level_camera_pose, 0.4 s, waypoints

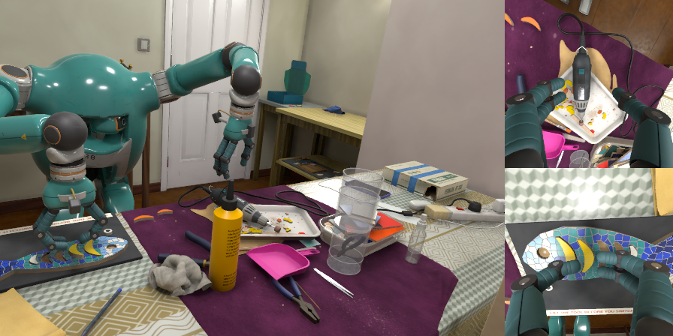R -319 416 632, 1 100 -1, -82 0 -57, 21, tips 0 -19 129, 12 18 131, -12 18 131. L -16 305 900, -4 98 19, 58 -13 81, 69, tips 0 44 145, 12 -43 147, -12 -42 147. Base. Camera 450, 3 32 95, 99 -11 0
R420604408501600499418500443021t500500500i500500500m500500500 L496576475496598519558487581069t500500500i500500500m500500500 B500500500

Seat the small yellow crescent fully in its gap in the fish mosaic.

R421605408501600499417500444021 L496576475495598520557487581069
